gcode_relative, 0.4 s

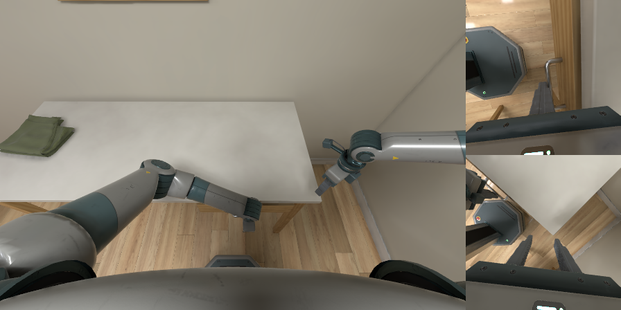R 424 -356 982, 0 1 -100, 55 -83 -1, 58. L 372 -64 726, 13 1 -99, 99 0 13, 0. Base. Head 0 55. Camera 126 -3 1629, 57 0 -82, 0 -100 0

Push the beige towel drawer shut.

T2 G91 G1 X6.0 Y0.0 Z0.0
